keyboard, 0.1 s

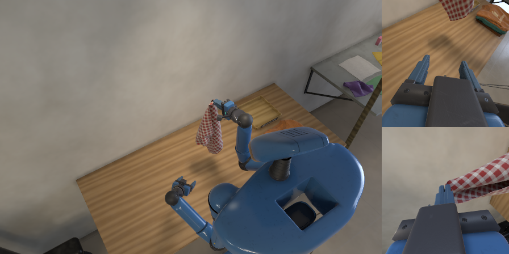R 96 1248 1212, -58 21 78, 13 98 -17, 2. L -69 1603 938, 32 57 76, 92 0 -39, 70. Base. Camera 2741, -2 77 64, 100 3 0

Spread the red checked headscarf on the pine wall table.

R> a2 s1 q2 z2 L> a2
